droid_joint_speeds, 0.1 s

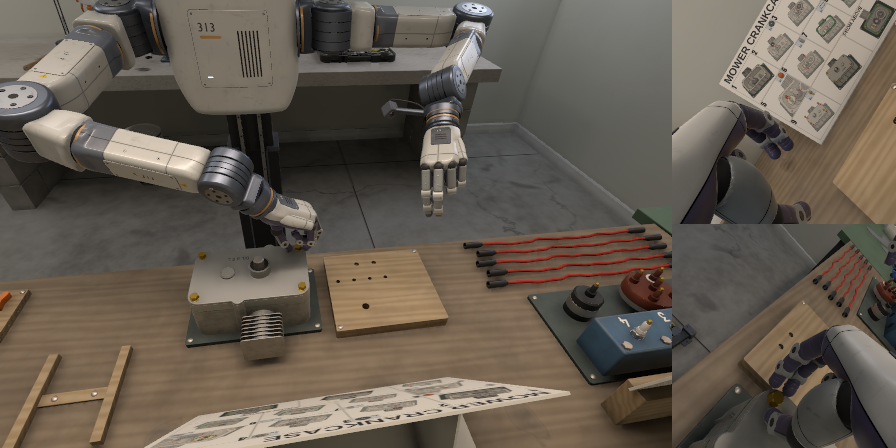R joints 78 16 -96 88 104 -49 -41, 460 101 116, -1 3 -100, -24 97 3, 18, tips 15 31 124, 24 63 125, 6 64 125, -10 40 66, -22 39 60. L joints 87 93 -99 127 51 -34 24, 490 360 218, 32 10 -94, -86 44 -25, 50, tips 15 -15 124, 24 -79 126, 6 -79 125, -10 -40 66, -21 -39 60. Torso joints 784. Base. Camera 991 80 604, -76 14 -63, 16 99 3

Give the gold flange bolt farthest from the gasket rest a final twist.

[0.00, -0.01, 0.00, -0.02, 0.01, -0.01, -0.01, 0.86, -0.003, 0.034, 0.005, 0.000, -0.050, 0.000, 0.000, -0.042, 0.000, 0.000, 0.000, 0.000, 0.000, 0.000, 0.000, 0.00, -0.01, 0.00, -0.01, 0.01, 0.00, -0.01, 0.48, 0.000, 0.000, 0.000, 0.000, 0.000, 0.000, 0.000, 0.000, 0.000, 0.000, 0.000, 0.000, 0.000, 0.000, 0.000, -0.001, 0.000, 0.000, 0.00]
